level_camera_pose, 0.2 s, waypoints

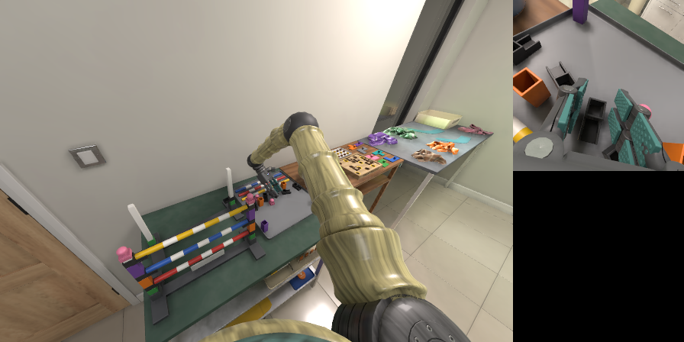R 119 699 780, 58 71 -41, -58 0 -82, 42. Base. Camera 744, 0 57 82, 100 0 0
R530675445558571459442500418042 B500500500

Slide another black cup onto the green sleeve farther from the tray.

R529676445558571460443500418042
